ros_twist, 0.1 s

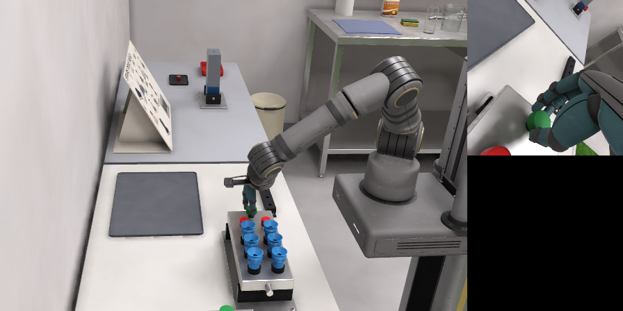R 437 59 99, 1 1 -100, -7 -100 -1, 17, tips 7 23 104, 21 50 104, 5 55 105. Base. Camera 653 1179 812, -13 -88 -45, -99 12 5

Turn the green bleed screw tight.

twist: {linear: {x: -0.004, y: 0.002, z: -0.003}, angular: {x: -0.01, y: -0.01, z: -1.88}}
gripper: {position: 0.000}
thumb: {thumb_x: 0.000, thumb_y: 0.000, thumb_z: 0.000}
index: {index_x: 0.000, index_y: 0.000, index_z: 0.000}
middle: {middle_x: 0.000, middle_y: 0.000, middle_z: 0.000}
cmd_vel: {linear: {x: 0.000, y: 0.000}, angular: {z: 0.00}}
